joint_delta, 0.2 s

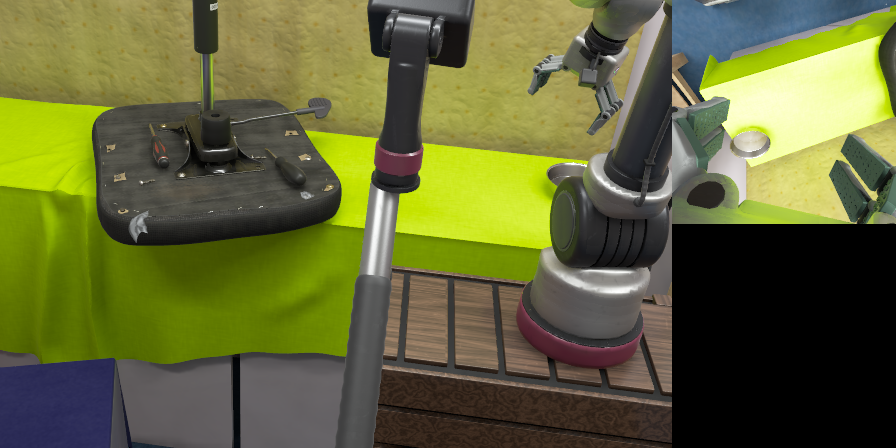R joints -10 -17 138 8 38 37, 606 -64 311, 34 15 -93, 47 83 31, 112. Camera -688 214 830, 84 7 -53, 12 -99 6

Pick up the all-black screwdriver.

R439529515534400635500
